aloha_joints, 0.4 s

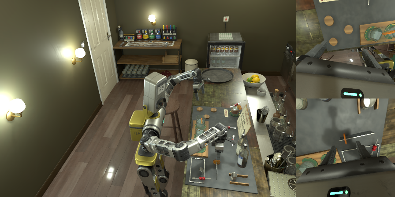R joints 117 36 -106 85 111 -93 46, 489 -190 118, -1 0 -100, -1 -100 0, 62. L joints 130 77 -93 107 108 -109 13, 366 368 204, 20 -8 -98, -36 -93 0, 110. Torso joints 480. Base. Camera 361 -1300 1249, -22 82 -54, 98 20 -8
[2.271, 1.349, -1.627, 1.865, 1.880, -1.906, 0.227, 1.00, 2.035, 0.634, -1.846, 1.476, 1.944, -1.622, 0.808, 0.57, 0.480, 0.000, 0.000, 0.000]

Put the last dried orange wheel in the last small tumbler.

[2.272, 1.349, -1.626, 1.865, 1.880, -1.907, 0.227, 1.00, 1.997, 0.648, -1.900, 1.536, 1.904, -1.525, 0.828, 0.23, 0.480, 0.000, 0.000, 0.000]
